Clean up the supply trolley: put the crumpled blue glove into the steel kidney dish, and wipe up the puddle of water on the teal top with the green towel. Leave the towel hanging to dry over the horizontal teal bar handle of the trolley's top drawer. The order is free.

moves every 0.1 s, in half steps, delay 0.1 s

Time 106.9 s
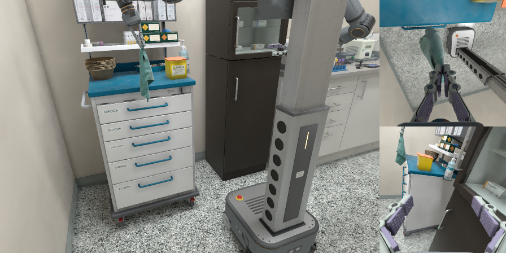C524 R626544637401507509507474596106e711510562 L440522552531595495590473535002e484470502

hold
hold
hold
hold
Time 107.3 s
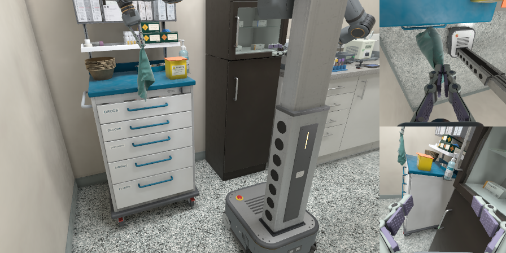C524 R626544637401507509507474596106e711510562 L440522552531595495590473535002e484470502

hold
hold
hold
hold
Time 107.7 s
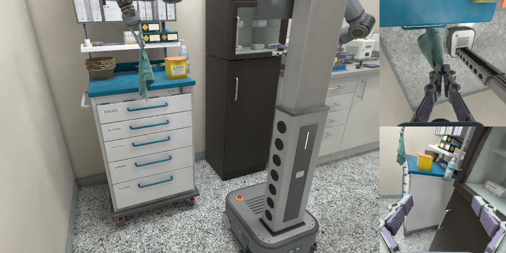C524 R626544637401507509507474596106e711510562 L440522552531595495590473535002e484470502

hold
hold
hold
hold
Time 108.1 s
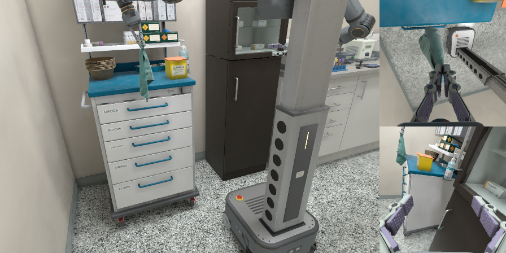C524 R626544637401507509507474596106e711510562 L440522552531595495590473535002e484470502

hold
hold
hold
hold
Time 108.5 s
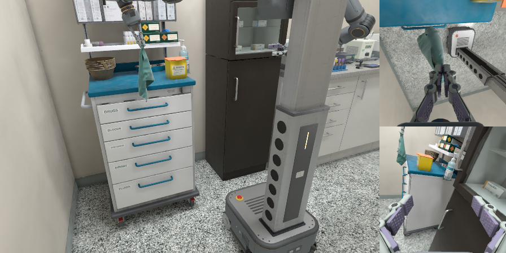C524 R626544637401507509507474596106e711510562 L440522552531595495590473535002e484470502

hold
hold
hold
hold
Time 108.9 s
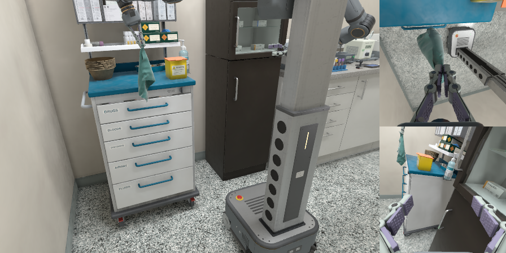C524 R626544637401507509507474596106e711510562 L440522552531595495590473535002e484470502

hold
hold
hold
hold
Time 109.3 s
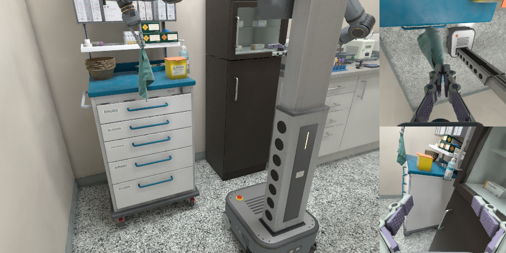C524 R626544637401507509507474596106e711510562 L440522552531595495590473535002e484470502

hold
hold
hold
hold
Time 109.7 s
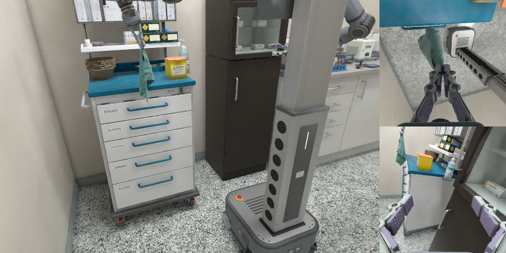C524 R626544637401507509507474596106e711510562 L440522552531595495590473535002e484470502

hold
hold
hold
hold
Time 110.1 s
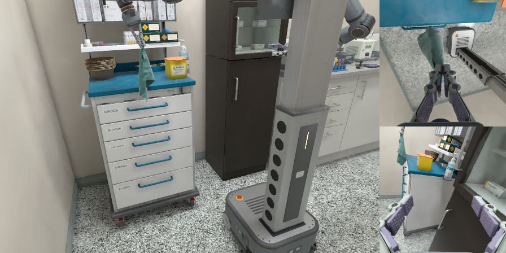C524 R626544637401507509507474596106e711510562 L440522552531595495590473535002e484470502

hold
hold
hold
hold
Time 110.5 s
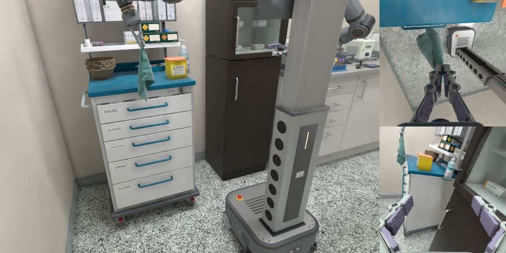C524 R626544637401507509507474596106e711510562 L440522552531595495590473535002e484470502

hold
hold
hold
hold
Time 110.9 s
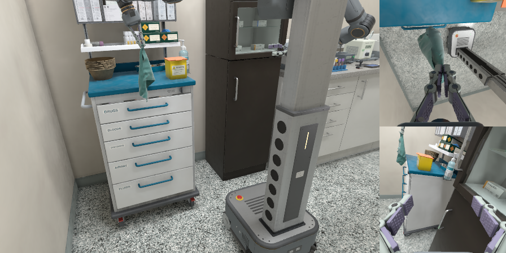C524 R626544637401507509507474596106e711510562 L440522552531595495590473535002e484470502

hold
hold
hold
hold
